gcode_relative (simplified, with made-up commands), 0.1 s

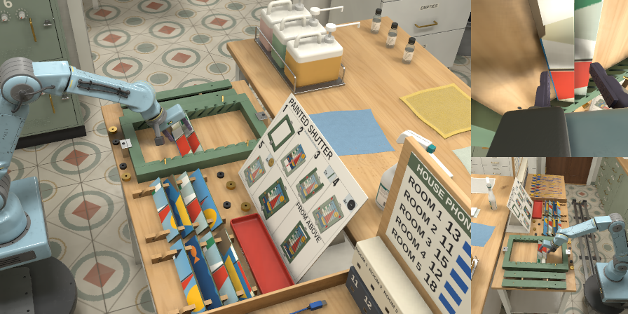R 625 -29 870, 43 -2 -90, 90 -3 43, 57. Base. Camera 329 -1312 1968, 28 69 -67, 93 -36 2

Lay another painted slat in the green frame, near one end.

G91 G1 X-5.2 Y-9.5 Z11.5
